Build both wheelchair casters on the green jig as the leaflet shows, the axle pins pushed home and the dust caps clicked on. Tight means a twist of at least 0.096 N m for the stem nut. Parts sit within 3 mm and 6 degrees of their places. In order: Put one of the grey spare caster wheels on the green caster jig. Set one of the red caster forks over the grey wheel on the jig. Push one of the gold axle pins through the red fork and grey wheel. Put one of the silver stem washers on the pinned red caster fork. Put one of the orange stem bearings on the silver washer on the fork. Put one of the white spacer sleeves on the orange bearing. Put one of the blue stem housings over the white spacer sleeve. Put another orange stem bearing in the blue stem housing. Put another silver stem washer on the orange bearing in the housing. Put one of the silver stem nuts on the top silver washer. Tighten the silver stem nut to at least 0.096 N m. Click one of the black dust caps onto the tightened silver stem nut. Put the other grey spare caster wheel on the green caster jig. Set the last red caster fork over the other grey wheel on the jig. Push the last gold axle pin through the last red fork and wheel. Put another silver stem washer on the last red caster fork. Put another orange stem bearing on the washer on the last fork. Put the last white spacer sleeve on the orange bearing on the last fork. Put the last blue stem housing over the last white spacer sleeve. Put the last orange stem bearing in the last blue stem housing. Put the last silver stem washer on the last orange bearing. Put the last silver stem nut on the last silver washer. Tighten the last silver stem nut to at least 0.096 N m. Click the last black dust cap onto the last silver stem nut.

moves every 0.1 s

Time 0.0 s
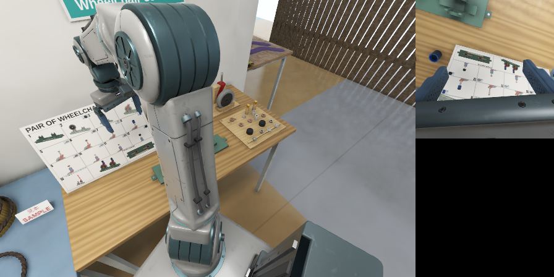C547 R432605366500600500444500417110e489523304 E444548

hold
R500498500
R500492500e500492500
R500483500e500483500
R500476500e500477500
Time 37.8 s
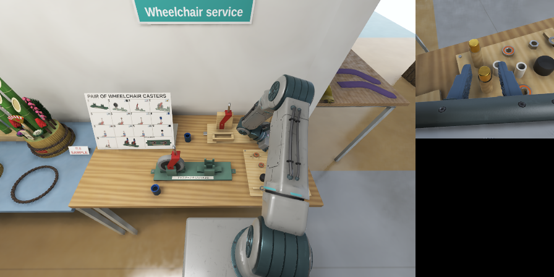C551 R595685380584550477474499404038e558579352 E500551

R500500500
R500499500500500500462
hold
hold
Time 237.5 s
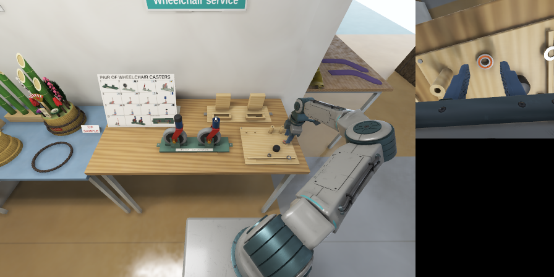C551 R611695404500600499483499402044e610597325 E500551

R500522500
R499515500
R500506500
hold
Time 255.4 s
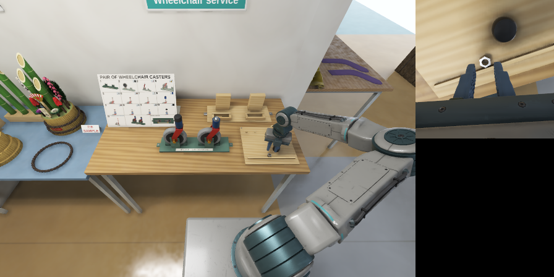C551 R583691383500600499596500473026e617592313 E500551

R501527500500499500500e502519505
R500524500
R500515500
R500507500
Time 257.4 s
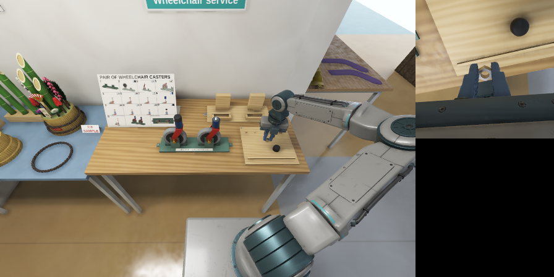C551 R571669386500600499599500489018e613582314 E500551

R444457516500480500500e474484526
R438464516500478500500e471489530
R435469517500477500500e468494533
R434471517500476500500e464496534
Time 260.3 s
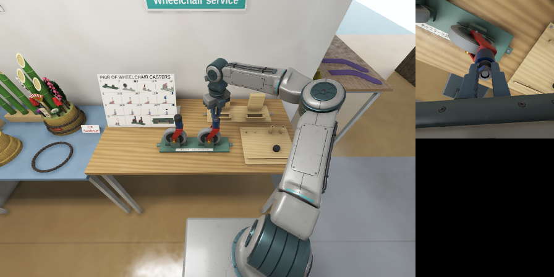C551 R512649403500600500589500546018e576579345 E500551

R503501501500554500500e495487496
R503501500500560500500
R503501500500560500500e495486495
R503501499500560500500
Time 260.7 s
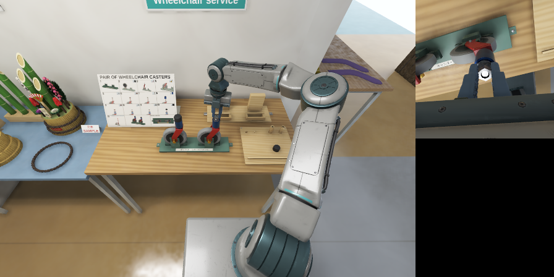C551 R513649403500600499595500469018e574573344 E500551

R503501499500560500500
R502501498500560500500e492483494
R502501498500561499500
R502501498500561500500
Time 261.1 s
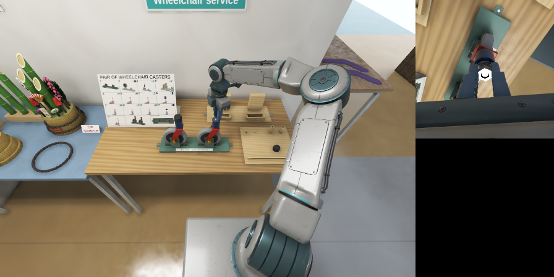C551 R514649402500600499541499409018e571567341 E500551

R501501498500561500500e489483494
R500501498500560499500
R500501498500560499500
R499501498500560500500e484484493
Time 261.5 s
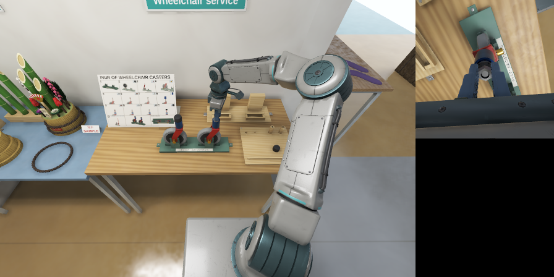C551 R514650401500600499459499409018e565560338 E500551

R500501498500561500500
R499501498500561499500e483486494
R499501499500561499500
R499501499500560499500
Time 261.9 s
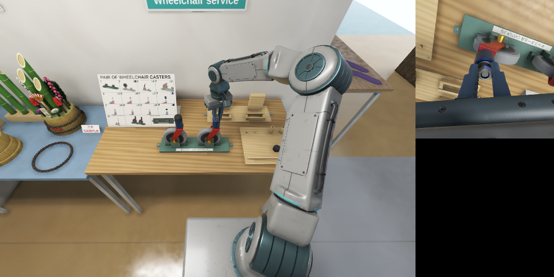C551 R513650400500600499405500470018e559554336 E500551

R499501500500560499500
R499501501500561499500e481491496
R499501501500561499500
R499501502500560499500
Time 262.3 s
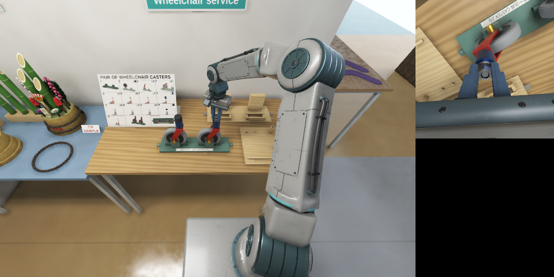C551 R512650401500600499414500551018e551549334 E500551

R499501502500560499500
R500501502500561499500e481495497
R500501503500561499500
R501501503500560499500
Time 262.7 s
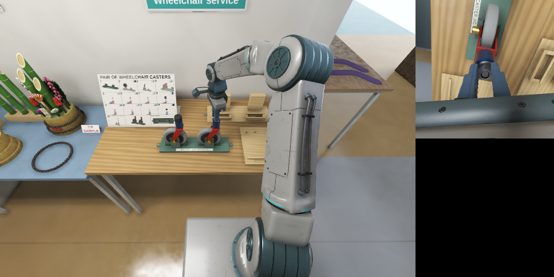C551 R511650401500600499481501598018e543547333 E500551

R502501503500560499500
R502501503500560499500e483497498
R502501502500559499500
R502501502500550499500
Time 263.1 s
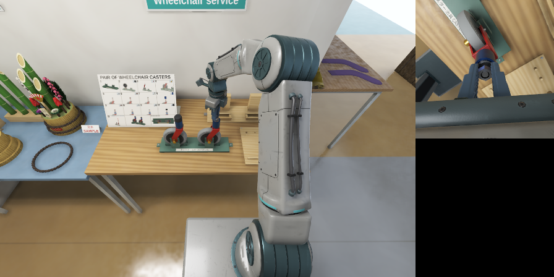C551 R511650403500600499560501580018e536546332 E500551

R502501501500538499500
R501501501500521499500
R501501500
R501501500500501500500
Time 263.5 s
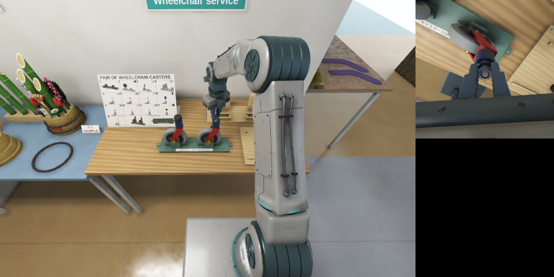C551 R512650403501600499584500554018e532546331 E500551

hold
hold
R500501500500499500511
hold
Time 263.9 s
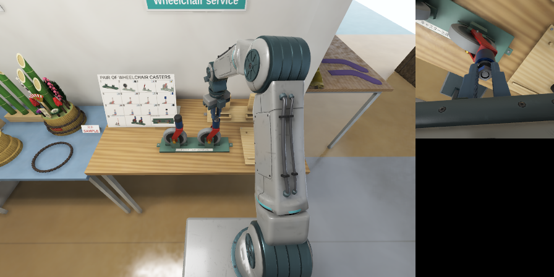C551 R512650403500600499584500554028e532546331 E500551

hold
hold
R500500499500493500500
R500500499500481500500
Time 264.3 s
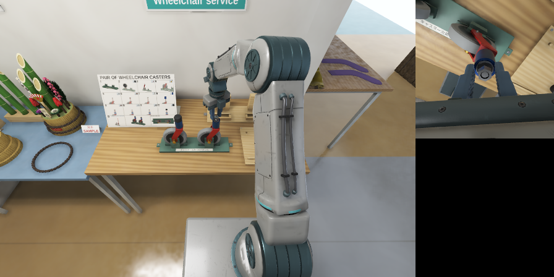C551 R512650403500600499582500557029e533546331 E500551

R500500499500466500500
R499500498500452500500
R499500497500444500500
R500500497500441500500
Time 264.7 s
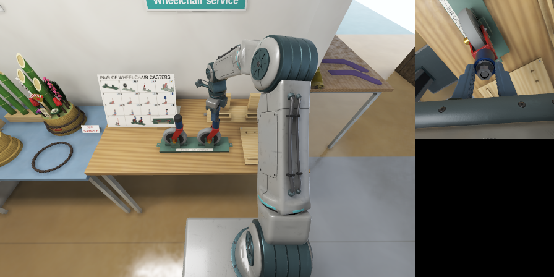C551 R511650402501600499536501593029e536546332 E500551

R501500497500440500500e519503502
R501500498500440500500
R501500498500441500500
R501499498500441500500e520505503
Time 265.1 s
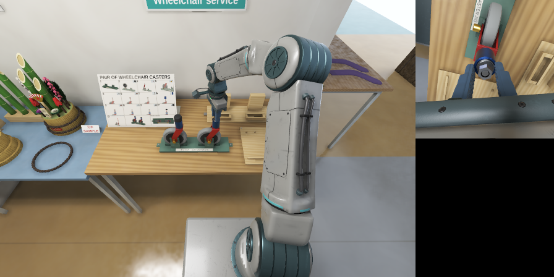C551 R512650401501600500455501589029e543547333 E500551

R502500499500440500500
R503500499500440500500
R502500500499441500500
R502500500499441500500e521511506
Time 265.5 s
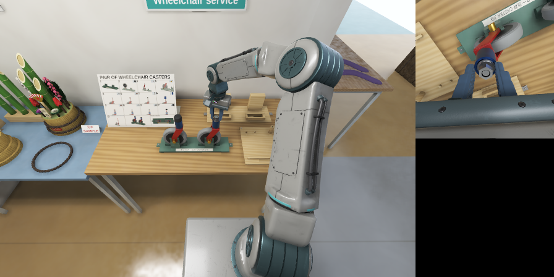C551 R512650401501600500404501527029e551550334 E500551

R502500501500440500500
R502500501500440501500
R501500501500440500500
R500500501500441500500e519516507
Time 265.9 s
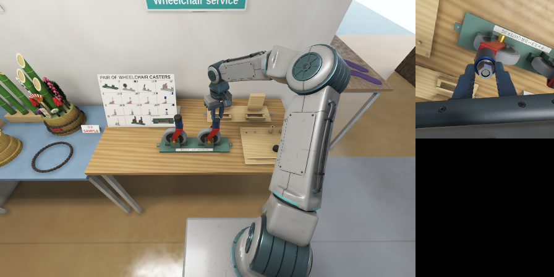C551 R513650401500600500415500447029e559554337 E500551

R500500501500441500500
R501500501500441500500
R500500501500440500500
R499500501500440500500e515517507
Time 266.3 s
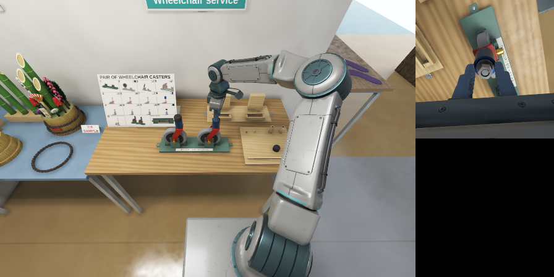C551 R513650402500600500482500402029e566560339 E500551

R499500501500440500500
R499501501500440500500
R499500500500440500500e512518506
R499500500500441500500
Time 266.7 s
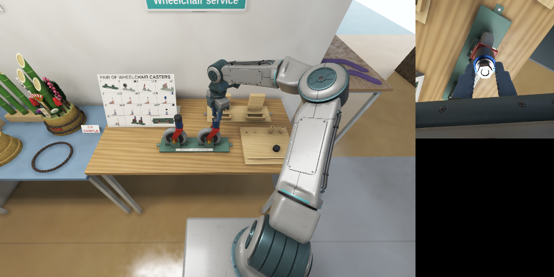C551 R513650402500600499561499421029e571567342 E500551

R500500500500441500500
R500500500500440500500e510516505
R500500499500440500500
R500500500500440500500e509518505
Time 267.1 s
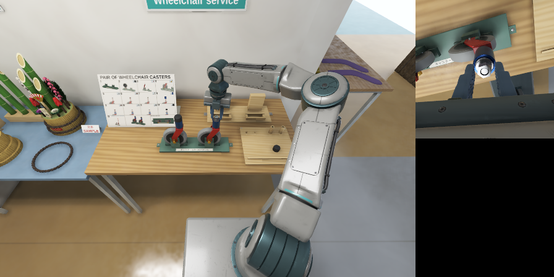C551 R513650402501600499600499492029e575574344 E500551

R500500500500446500500
R499500500500456500500
R500500500500471500471
R500500499500486500500
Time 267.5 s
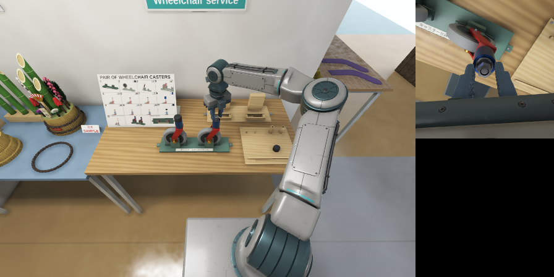C551 R512650402501600499586499551020e576579345 E500551

hold
hold
R501500500500507500500
R501500500500519500500e500498499
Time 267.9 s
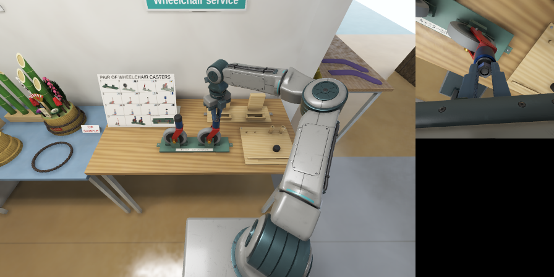C551 R512650402501600499585500552018e577578345 E500551

R501500500500535500500
R501500500500548500500
R501500500500556500500e493485496
R501500500500560500500
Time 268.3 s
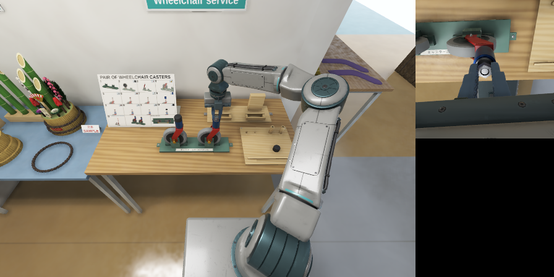C551 R512650402501600499600499495018e575574344 E500551

R501500500500560500500e492485495
R501500500500560500500
R501500500500560499500e490484495
R501500500500560499500
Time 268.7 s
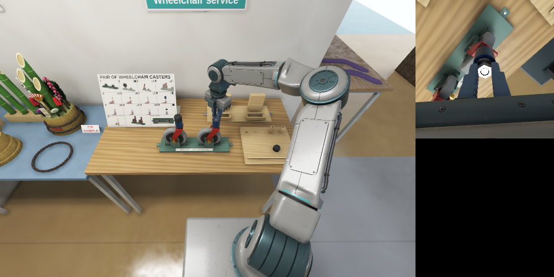C551 R512650402500600499563499422018e571568342 E500551

R501500500500560499500
R501500500500560499500e487484494
R501500500500560499500
R501500500500559499500
